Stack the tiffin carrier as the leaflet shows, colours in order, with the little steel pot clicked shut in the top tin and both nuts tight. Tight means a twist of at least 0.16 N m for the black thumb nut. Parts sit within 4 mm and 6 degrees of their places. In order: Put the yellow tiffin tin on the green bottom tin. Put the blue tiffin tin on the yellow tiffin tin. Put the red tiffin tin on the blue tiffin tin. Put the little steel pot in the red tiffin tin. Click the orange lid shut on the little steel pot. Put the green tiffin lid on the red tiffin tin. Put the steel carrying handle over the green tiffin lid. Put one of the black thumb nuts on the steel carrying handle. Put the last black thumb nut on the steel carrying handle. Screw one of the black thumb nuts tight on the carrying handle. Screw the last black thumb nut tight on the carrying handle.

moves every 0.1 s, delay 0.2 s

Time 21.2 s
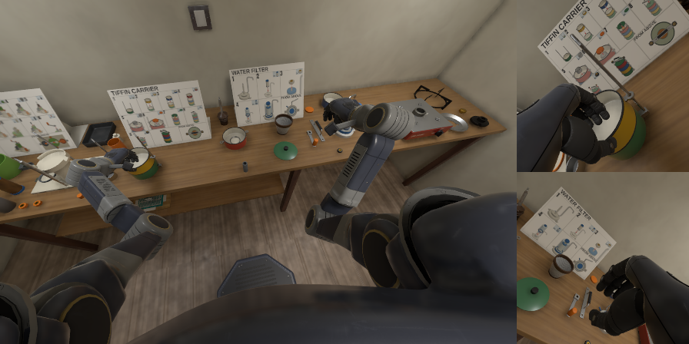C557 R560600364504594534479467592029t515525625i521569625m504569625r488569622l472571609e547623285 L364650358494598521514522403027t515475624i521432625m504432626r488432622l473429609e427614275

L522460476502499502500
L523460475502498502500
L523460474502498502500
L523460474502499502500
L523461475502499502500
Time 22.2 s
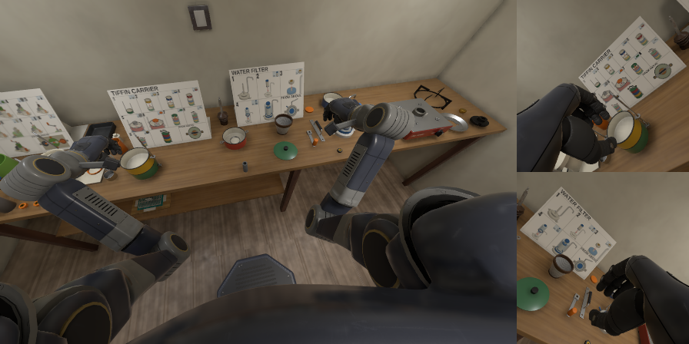C557 R560600365504594534479467592029t515525625i521569625m504569625r488569622l472571609e546623285 L386607333484594529517532407027t515475624i521432625m504432626r488432622l473429609e438623264

L505490493
L503495496500500500500
hold
hold
hold
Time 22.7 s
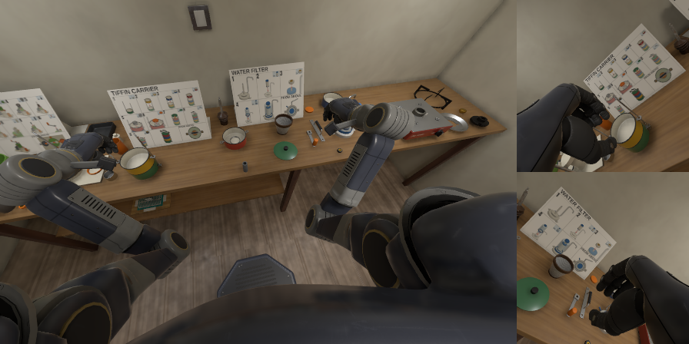C557 R560600365504594534479467592029t515525625i521569625m504569625r488569622l472571609e546623285 L389601330483594530518533407027t515475624i521432625m504432626r488432622l473429609e438622266

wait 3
L499500499
hold
L500499499
hold
hold
B501497500
B503492500
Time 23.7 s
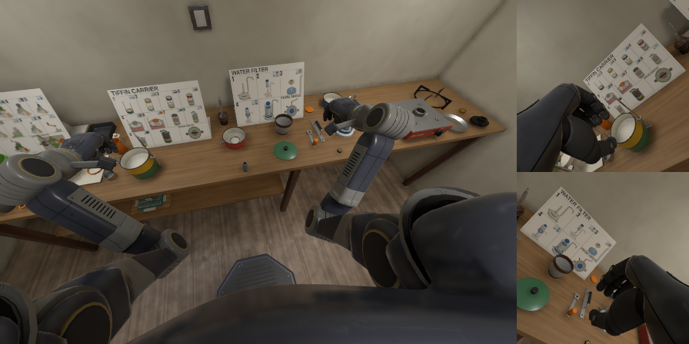C557 R560600365504594534479467592029t515525625i521569625m504569625r488569622l472571609e546623285 L389601330483594530518533407027t515475624i521432625m504432626r488432622l473429609e438622266

B506486500
B509480500
B511474500
B513468499
B515463499
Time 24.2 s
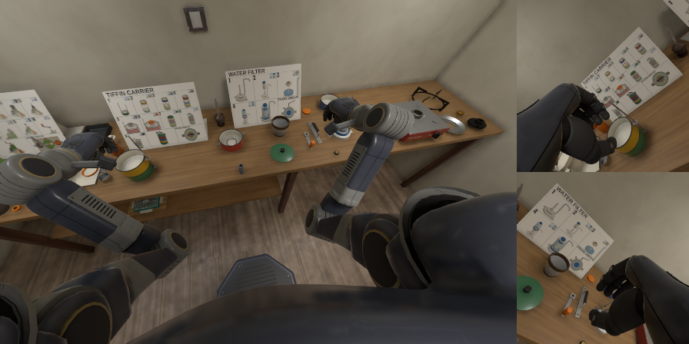C557 R560600365504594534479467592029t515525625i521569625m504569625r488569622l472571609e547623285 L389601330484594530518533407027t515475624i521432625m504432626r488432622l473429609e438622266

B517459500
B519455500
B521451499
B523447499
B524444500
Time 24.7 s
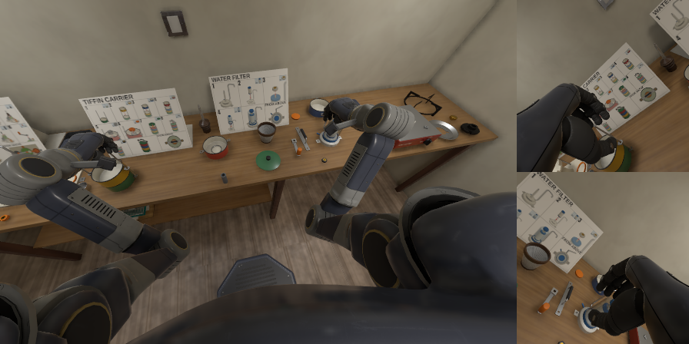C557 R560600365504594534479467592029t515525625i521569625m504569625r488569622l472571609e547623285 L389601330484594530518533407027t515475624i521432625m504432626r488432622l473429609e438622266

B525441500
B526439499
B527437499
B527435499
B527435499
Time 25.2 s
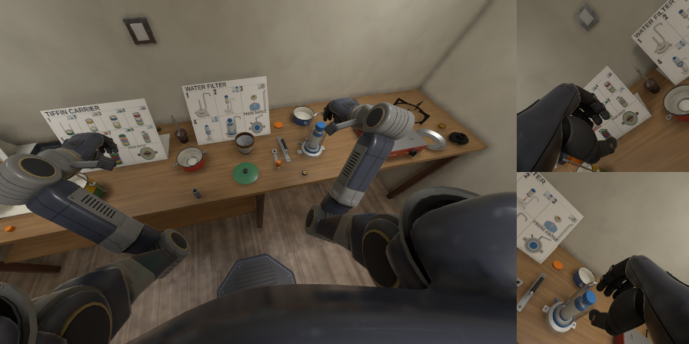C557 R560600365504594534479467592029t515525625i521569625m504569625r488569622l472571609e543623283 L389601330483594530518533407027t515475624i521432625m504432626r488432622l473429609e435622264

B527435499
B528435500
B527436500
B526437499
B526439499
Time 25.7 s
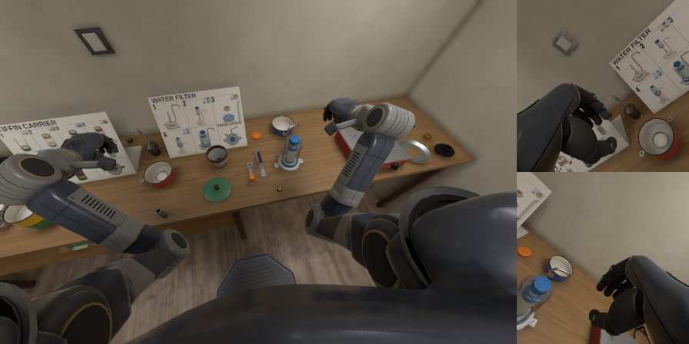C557 R560600365504594534479467592029t515525625i521569625m504569625r488569622l472571609e543623283 L389601330483594530518533407027t515475624i521432625m504432626r488432622l473429609e434622264

B525442499
B523445499
B522448500
B520452500
B518456499
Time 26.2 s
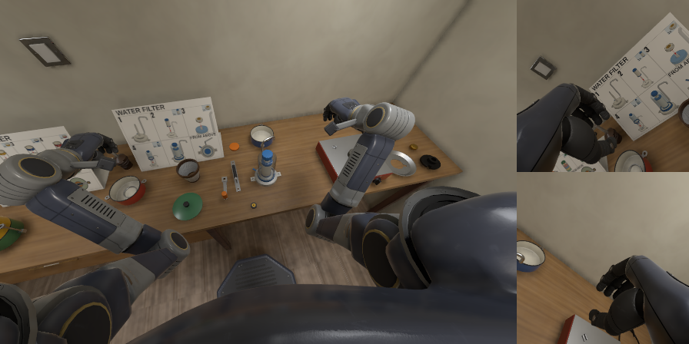C557 R560601364504594534479467592029t515525625i521569625m504569625r488569622l472571609e543623283 L389601330483594530518533407027t515475624i521432625m504432626r488432622l473429609e435622263

B517460499
B515465500
B512471500
B510476500
B508481500
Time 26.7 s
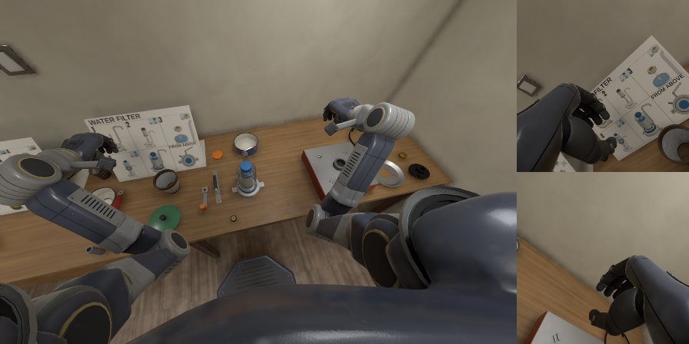C558 R560601364504594534479467592029t515525625i521569625m504569625r488569622l472571609e546623284 L389601329483594530518533407027t515475624i521432625m504432626r488432622l473429609e437622265

B506487500
B503493500
hold
hold
hold
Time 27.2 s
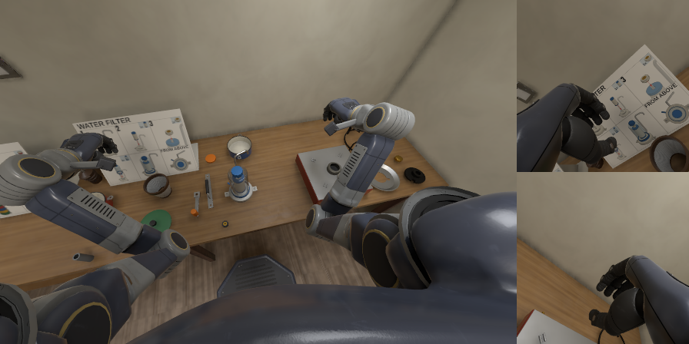C557 R560601364504594534479467592029t515525625i521569625m504569625r488569622l472571609e546623284 L388601329483594530518533407027t515475624i521432625m504432626r488432622l473429609e437622265

hold
hold
R495505502500498500500
R486510504500495500500
R476516507499492501500
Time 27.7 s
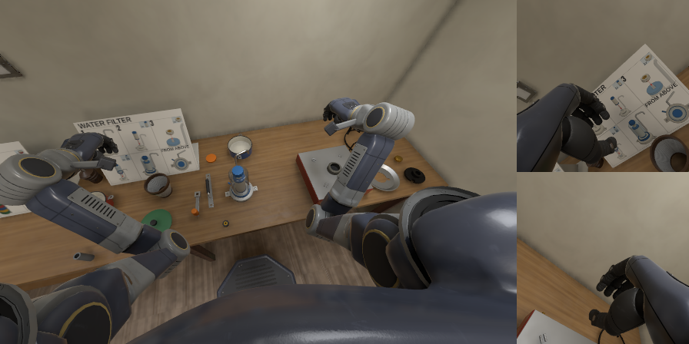C557 R560601365504594534479467592029t515525625i521569625m504569625r488569622l472571609e546623285 L389601330483594530518533407027t515475624i521432625m504432626r488432622l473429609e438622266

R469521510499490501500
R464525512499489501500
R462528513499488501500
R461528514499487501500
R461528514499487501500
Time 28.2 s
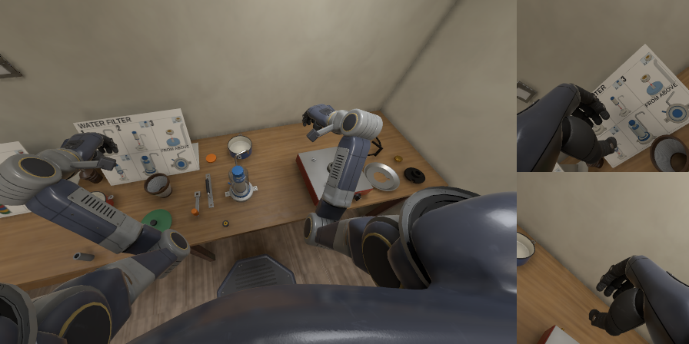C557 R544612371497595532463469588029t515525625i521569625m504569625r488569622l472571609e545625280 L389601330483594530518533407027t515475624i521432625m504432626r488432622l473429609e438622266

R461528514499487501500
R461528513499487502500
R461527513499487502500
R461527514499487501500
R461528515500487501500
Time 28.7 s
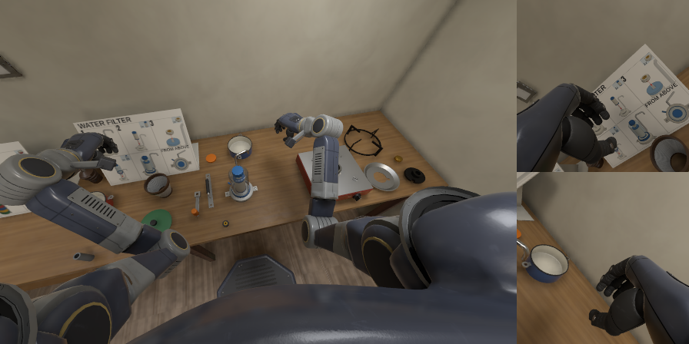C557 R519630380486595526441471575029t515525625i521569625m504569625r488569622l472571609e542625280 L389601330483594530518533407027t515475624i521432625m504432626r488432622l473429609e438622266

R461528514500487501500
R461527514499487501500
R461527514499488502500
R464526514499488502500
R468524512500489501500
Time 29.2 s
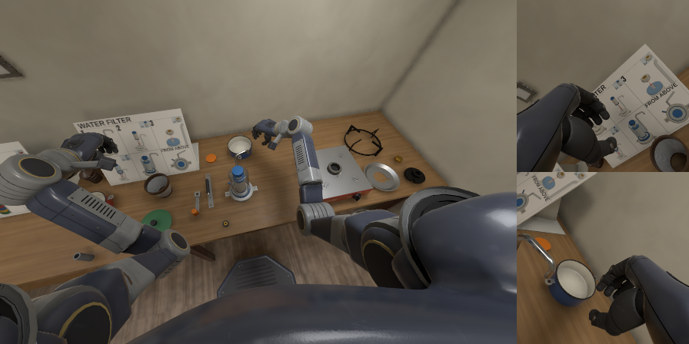C557 R499645387480596520426471561029t515525625i521569625m504569625r488569622l472571609e540621288 L389601330483594530518533407027t515475624i521432625m504432626r488432622l473429609e438622266

R478522508500491501500
R488521504500493501500
R496515502500495501500
R500509500500497501500
R501504499
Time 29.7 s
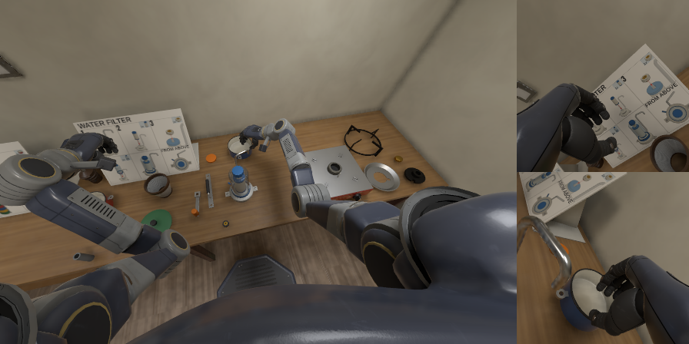C557 R485659392475596514417471547029t515525625i521569625m504569625r488569622l472571609e536614299 L389601329483594530518533407027t515475624i521432625m504432626r488432622l473429609e438622265

hold
hold
R499507499501499499500
R498515498
R499521498
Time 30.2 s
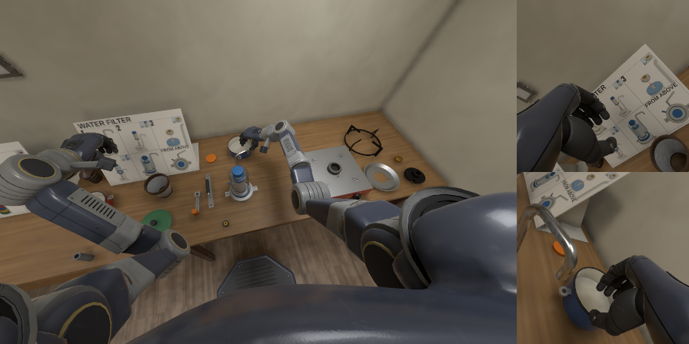C557 R485661392474596514416471546029t515525625i521569625m504569625r488569622l472571609e536613300 L389601329483594530518533407027t515475624i521432625m504432626r488432622l473429609e438622266

R500524499
R500522499
R500517499
R501513499
R501508499t500505500i500496500m500496500r500495500l500496500
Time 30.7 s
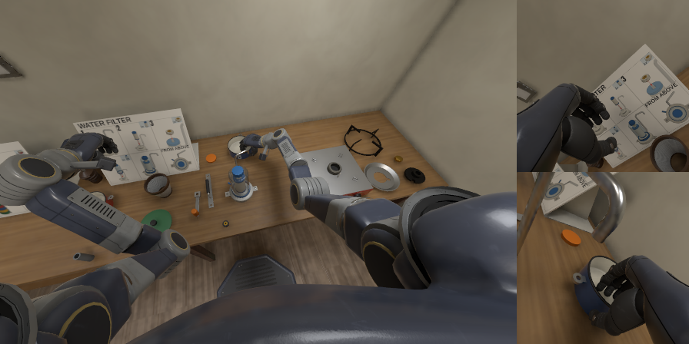C557 R484673392475596514415471545029t515525625i521569625m504569625r488569622l472571609e535611303 L389601329483594530518533407027t515475624i521432625m504432626r488432622l473429609e438622265

R501504498i500495500m500495500l500495500
Rt500505500i500495500m500495500r500495500l500495500
Rt500505500i500495500m500495500r500495500l500495500
R500499499500499500500t500504500i500495500m500495500r500495500l500495500
Rt500505500i500494500m500495500r500494500l500495500
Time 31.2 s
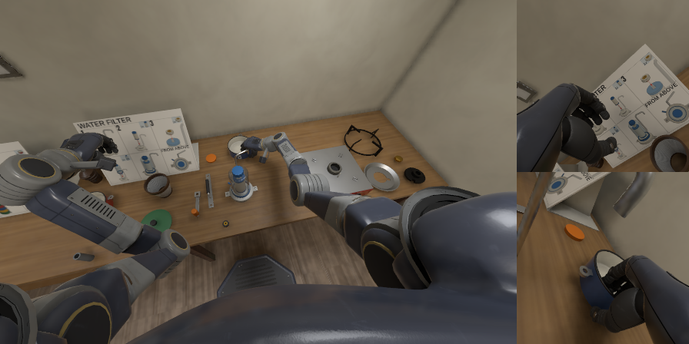C557 R485677392475596514416471545018t515530625i521564626m504563625r488564622l472566609e535609305 L389601329483594530518533407027t515475624i521432625m504432626r488432622l473429609e438622265

R501498499t500505500i500494500m500494500r500494500l500495500
Rt500499500i500494500m500494500r500494500l500495500
Rt500498500i500494500m500494500r500494500l500495500
Rt500507498i500496498m500498499r500494500l500493500
R501499498500501500500t501520494i499491496m500497498
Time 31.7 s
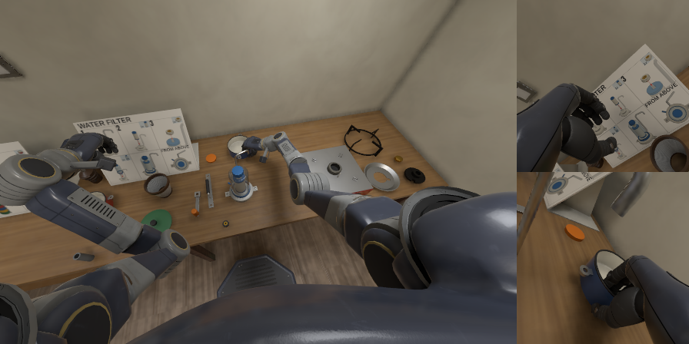C557 R485677392474596514415471544006t515534625i521556626m504554626r488555622l472558609e535608305 L389601329483594530518533407027t515475624i521432625m504432626r488432622l473429609e438622265

Rt502521493i499492496m500498498l501498500
Rt501521492i499488495m500497498l501498499
R500498499t501523490i499485493l501497499
Rt501524490i499484493m500497499l500497499
Ri500483493m500497499r500499500
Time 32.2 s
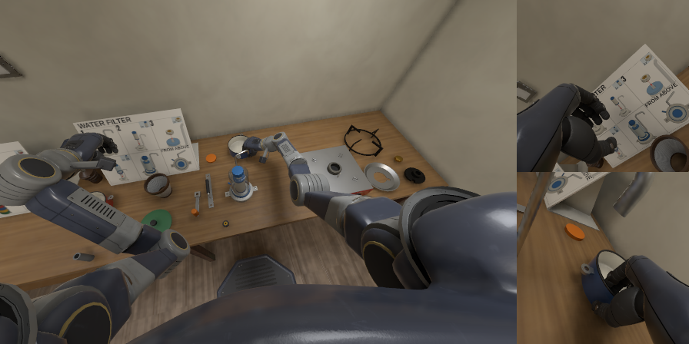C557 R485677392475596514415471545000t516538624i520555626m504550623r488550622l472554609e535609305 L389601329483594530518533407027t515475624i521432625m504432626r488432622l473429609e438622265

Rt501523490
R501497499t500523490m501497498
Rt498524490
hold
hold
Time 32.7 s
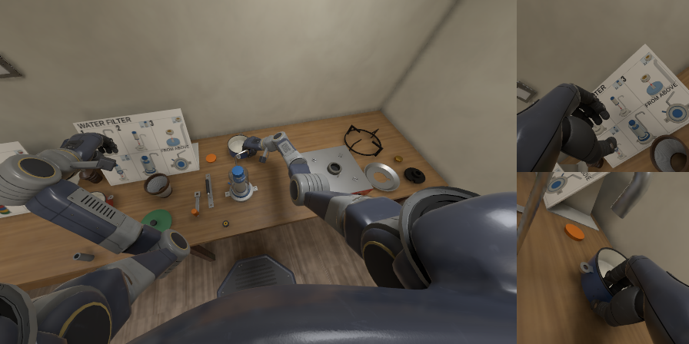C557 R485677392475596514415471545000t519539624i524554626m504549623r487549622l474553609e535609305 L389601329483594530518533407027t515475624i521432625m504432626r488432622l473429609e438622265

R501490498t496524489i496484493m500499499l497498499
R501480498
R500473498500502501500
R500467497500505501500t497525488i498483492m500497499l499498500
R500464497500509500500t498528486i498481491m500496498
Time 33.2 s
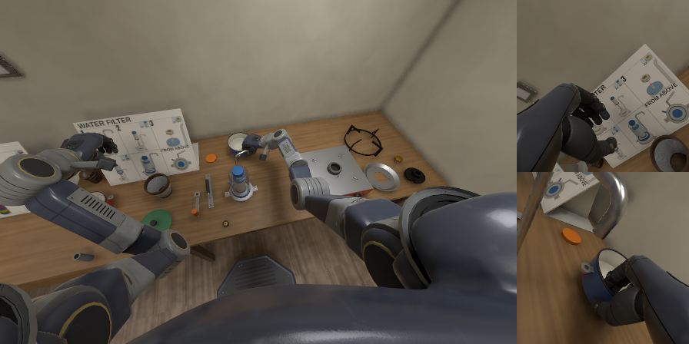C557 R485671392475596514416471545000t518539624i521555626m505550623r487549622l473553609e535611303 L389601329483594530518533407027t515475624i521432625m504432626r488432622l473429609e438622265

R500463498500513500500t499531484i498479490m500495498l500497499
R500464498500516500500t499533482i498478489m500495497l499496499
R499466497500518500500r501496498
R498468494500518500500t498532483i498478489
R497469491499518500500
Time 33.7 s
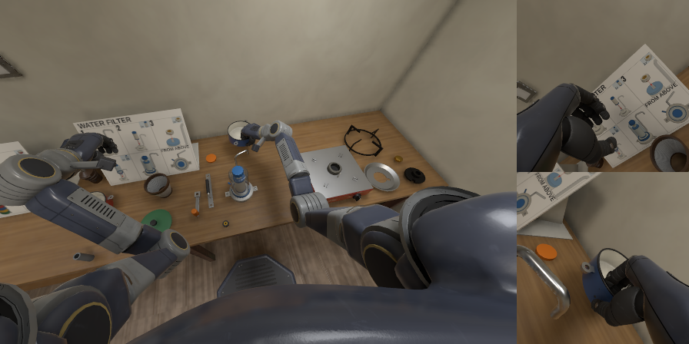C557 R485652391479596519428472564000t518540624i520555626m504549623r487549622l473552609e535618293 L389601329483594530518533407027t515475624i521432625m504432626r488432622l473429609e438622265

R495471487499518500500
R494472483500518499500
R494474479500518499500
R493475477500518500500
R492477476499518500500t497531483
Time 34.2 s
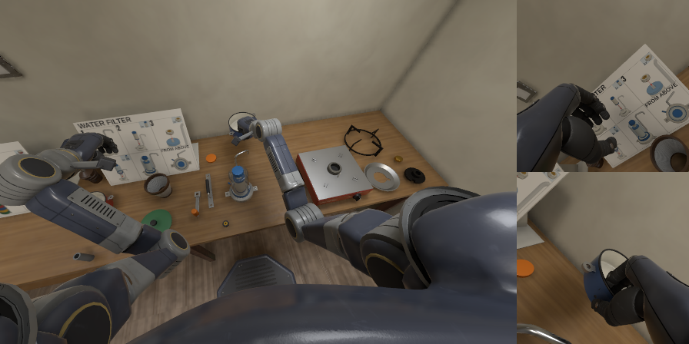C557 R483636385488596524454473585000t518540624i521555626m504549623r488547621l473551609e532621285 L389601330483594530518533407027t515475624i521432625m504432626r488432622l473429609e438622265

R492477476499517499500
R492476477500518499500
R492476477500518499500
R492476476499518499500t496531483
R492476476499518499500e477490501
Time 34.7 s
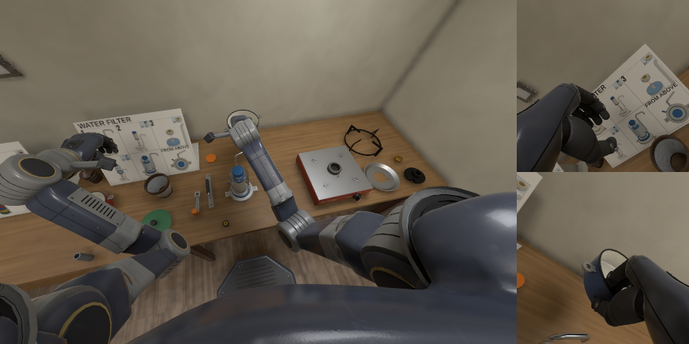C557 R478623372497596527486473595000t518540624i521555626m504549623r488547621l473551609e526622280 L389601330483594530518533407027t515475624i521432625m504432626r488432622l473429609e438622266

R492478477499516499500e476489501
R493480479499515499500
R495483483499513499500t495531483
R496487486499510499500
R497491490499507499500
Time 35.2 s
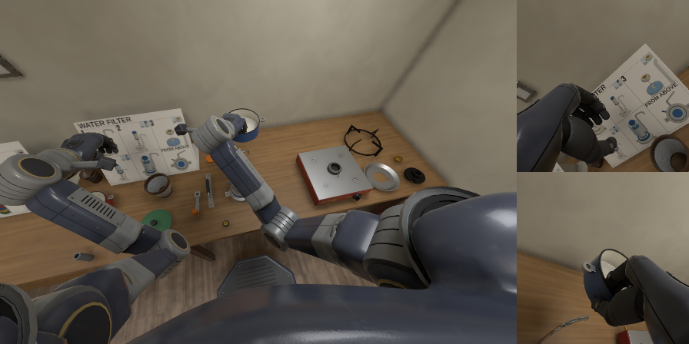C557 R475611360505597525517474595000t518540624i521555626m504549623r488547621l473551609e515617280 L389601330483594530518533407027t515475624i521432625m504432626r488432622l473429609e438622266

R499494494499504499500
R500496497500502499500
Rt494531483
hold
hold
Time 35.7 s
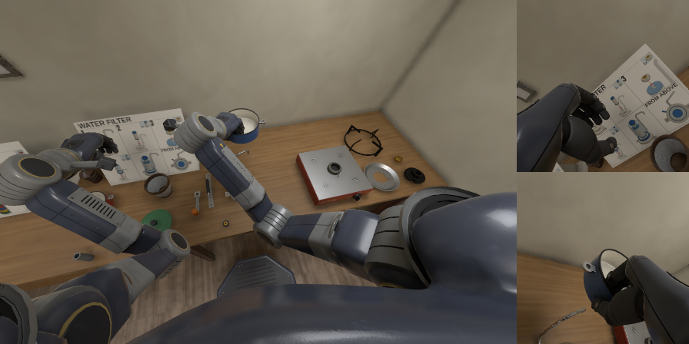C557 R473608357509597523526475593000t518540624i521555626m504549623r488547621l473551609e510614281 L389601330484594530518533407027t515475624i521432625m504432626r488432622l473429609e438622266

hold
R502499499t493531483l499497499
R502500499
R502501499
R502500499
Rt492531483l499499500
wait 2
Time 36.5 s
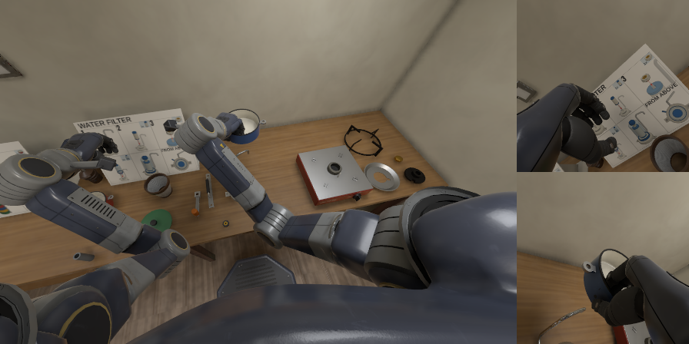C557 R474608357509597523526475593000t518540624i521555626m504549623r488547621l472551609e510614281 L389601330484594530518533407027t515475624i521432625m504432626r488432622l473429609e438622266

B500502500
B499505500
B499509500
Rt491530484r500497498l499497499 B498512500
B498516500
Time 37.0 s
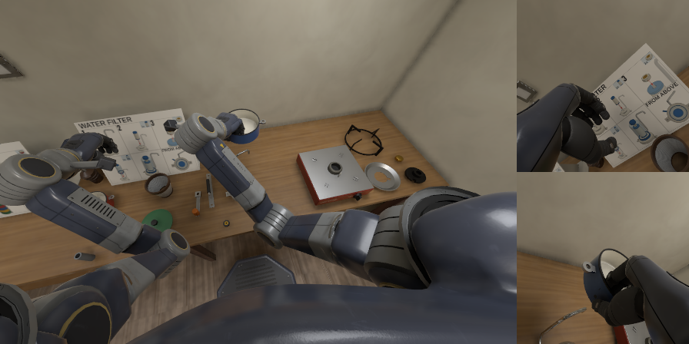C557 R473608357509597523526475593000t517540624i521555626m504549623r488548621l472552610e510614281 L389601330483594530518533407027t515475624i521432625m504432626r488432622l473429609e438622266

B497520501
B497523501
B497526500
B496529500
B495533500
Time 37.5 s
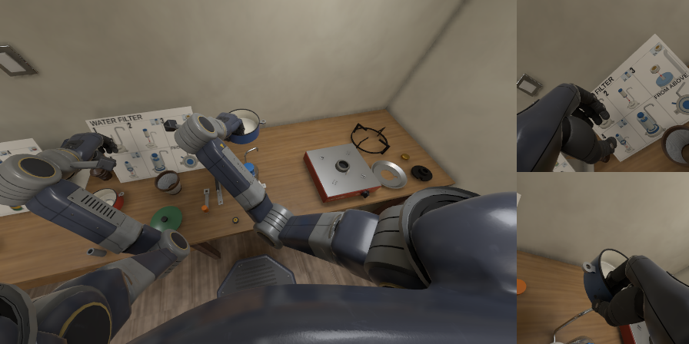C557 R473608357509597523526475593000t517540624i521555625m504549623r487547621l472551609e510614281 L389601330483594530518533407027t515475624i521432625m504432626r488432622l473429609e438622266

B495536501
B495539501
B494541500
B494544500
B494547501
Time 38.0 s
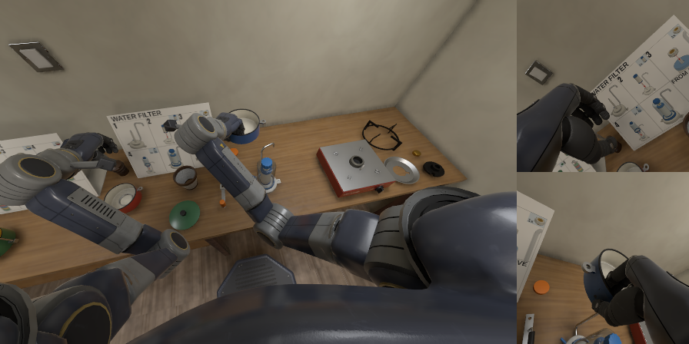C557 R473608357509597523526475593000t517540624i521555625m504549623r487547621l472551609e512614282 L389601330483594530518533407027t515475624i521432625m504432626r488432622l473429609e440622266

B493550501
B492552501
B492554501
B492556501
B492558500
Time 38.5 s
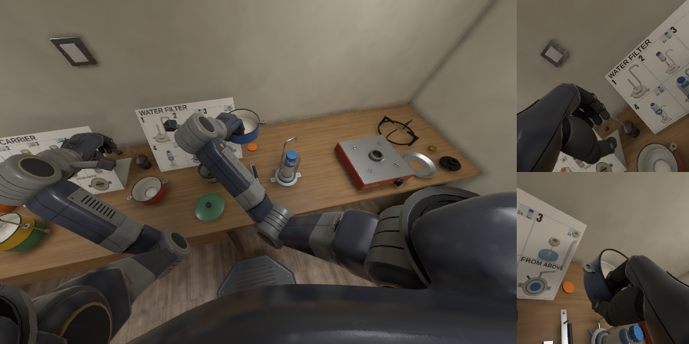C557 R473608357509597523526475593000t517540624i521555625m504549623r487547621l472551609e513614282 L389601330483594530518533407027t515475624i521432625m504432626r488432622l473429609e441622267

B492560500
B492562501
B491563501
B491564501
B491565501
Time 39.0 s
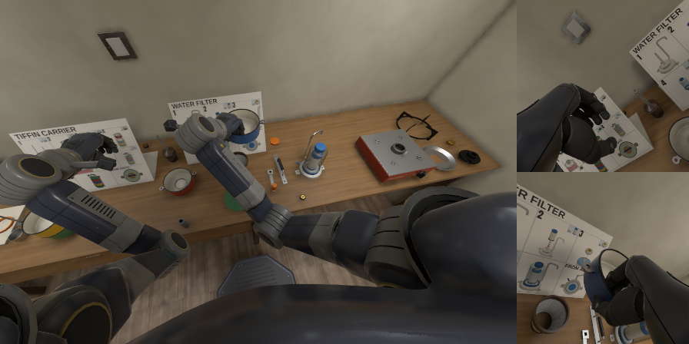C557 R474608357509597523526475593000t517540624i521555625m504549623r487547621l472551609e510614281 L389601330483594530518533407027t515475624i521432625m504432626r488432622l473429609e438622265

B491566501
B491567501
B491568501
B491568501
B490568501
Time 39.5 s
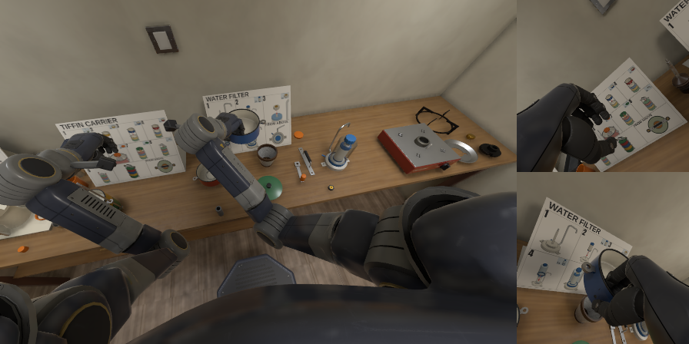C557 R473608357509597523526475593000t517540624i521555625m504549623r487547621l472551609e514614282 L389601330483594530518533407027t515475624i521432625m504432626r488432622l473429609e441622267

B490568501
B491567501
B491567501
B491566501
Rt491531483i499479490m501496499r501498499l500497499 B491565500
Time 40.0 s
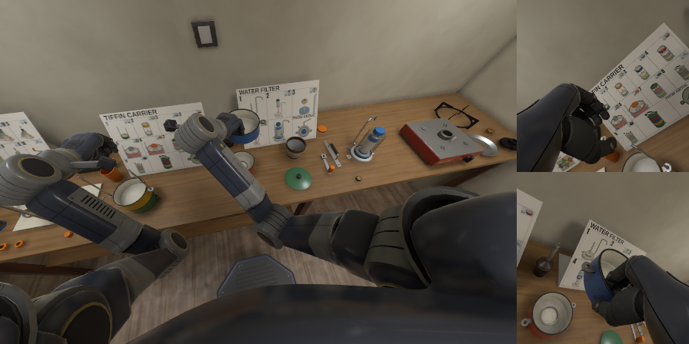C557 R474608357509597523526475593000t517540624i521555625m504549623r487547621l472551609e514614282 L389601330484594530518533407027t515475624i521432625m504432626r488432622l473429609e442622267

B491565500
B491564501
B491562501
Ri499478489r501497499 B492560501
B492559501
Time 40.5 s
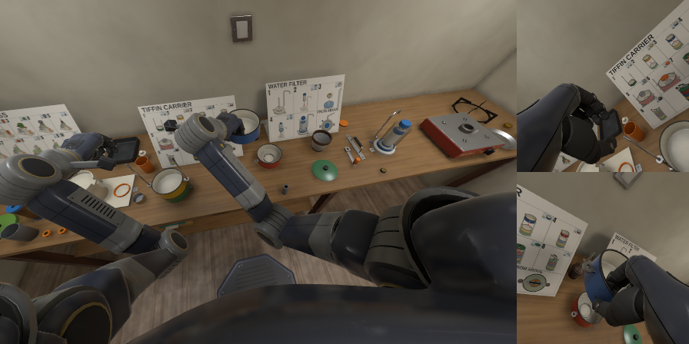C557 R474608357509597523526475593000t517540624i520555625m505549624r488547621l472550609e514614282 L389601330484594530518533407027t515475624i521432625m504432626r488432622l473429609e442622267

B492557501
Ri498481491 B492555501
Ri497483492 B493553501
Rt492531483i499480490l500497498 B493550500
Ri502476488m500495497r500498499l500498499 B493548500
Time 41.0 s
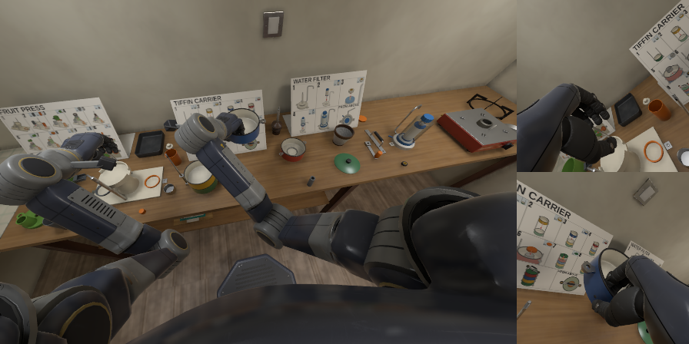C557 R474608357509597523526475593000t516540624i519555625m505549624r488547621l472551609e513614282 L389601330484594530518533407027t515475624i521432625m504432626r488432622l473429609e441622267

B494545501
Ri501477489r500499499l500497499 B494542501
Ri499480490 B495540500
B495537500
B495533501
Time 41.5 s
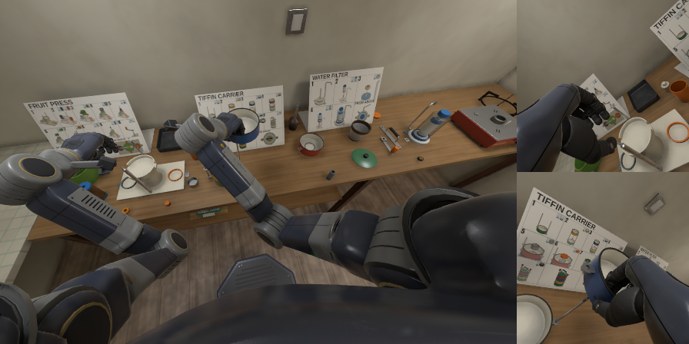C557 R474608357509597523526475593000t516540624i520554625m505550624r488548621l472550609e510614281 L389601330484594530518533407027t515475624i521432625m504432626r488432622l473429609e438622266

B496530501
B496527500
B497524500
B497521500
B498517500
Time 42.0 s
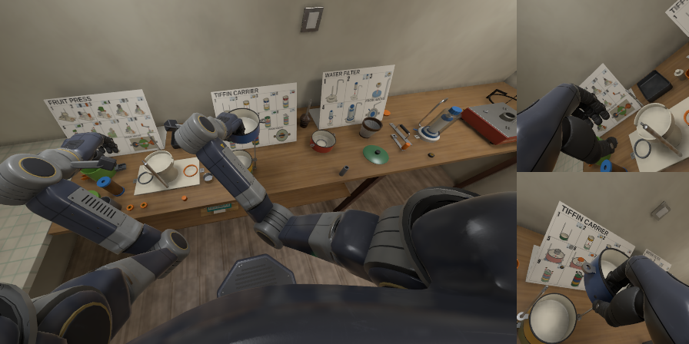C557 R474608357509597523526475593000t516540624i520554625m505550624r488548621l472550609e512614282 L389601330484594530518533407027t515475624i521432625m504432626r488432622l473429609e440622266

B498513500
B499510500
B499507500
Rm500495496r500498499
hold
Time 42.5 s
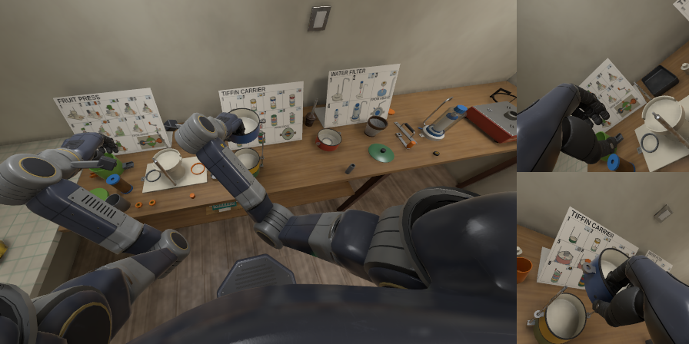C557 R474608357509597523526475593000t516540624i520554625m505550624r488548621l472550609e511614281 L389601330484594530518533407027t515475624i521432625m504432626r488432622l473429609e439622266

hold
hold
hold
hold
R502501502498499500500
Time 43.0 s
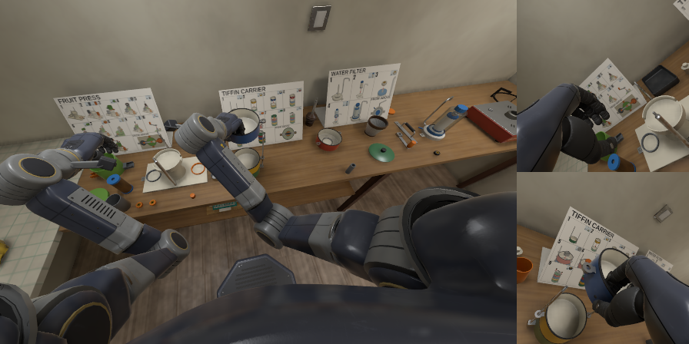C557 R474608357509597523526475593000t516540624i520554625m505550623r488548621l472550609e510614281 L389601330483594530518533407027t515475624i521432625m504432626r488432622l473429609e438622266

R504504505496498501500
R505510506496498501500
R504515504
R503518502499500500500
R502520500
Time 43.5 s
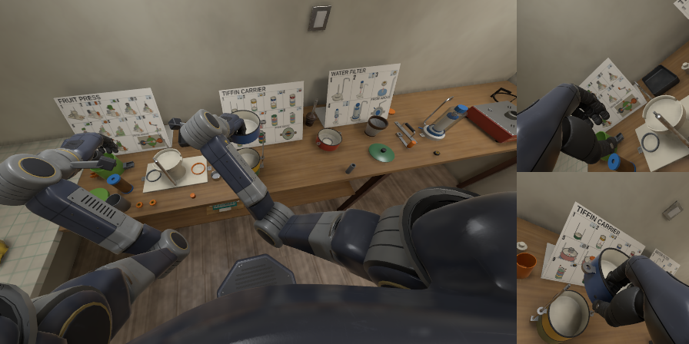C557 R475612359508598518523480595000t516540624i520554625m505550623r488548621l472550609e511614282 L389601330484594530518533407027t515475624i521432625m504432626r488432622l473429609e438622266

R501519499
R501518498
R501513498
R501508499
R500503499
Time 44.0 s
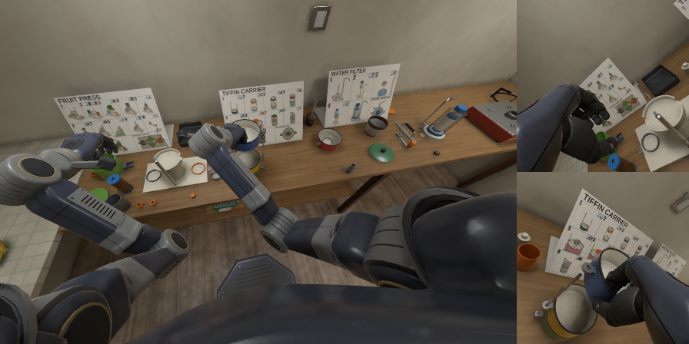C557 R475623359508598517524481595000t516540624i520554625m505550623r488548621l472550609e515617279 L389601330484594530518533407027t515475624i521432625m504432626r488432622l473429609e438622266

R501501499
hold
hold
R502501499500499501500
R502503499
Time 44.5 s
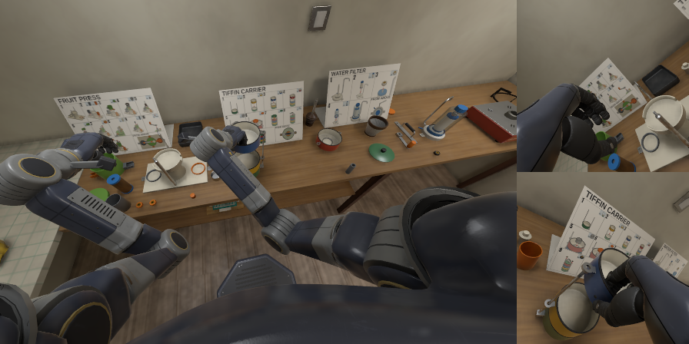C557 R475625359508598518524481595000t516540624i520554625m505550623r488548621l472550609e515618278 L389601330484594530518533407027t515475624i521432625m504432626r488432622l473429609e438622266

R502504500
R501504500
R501505499
R501505499
R501503499
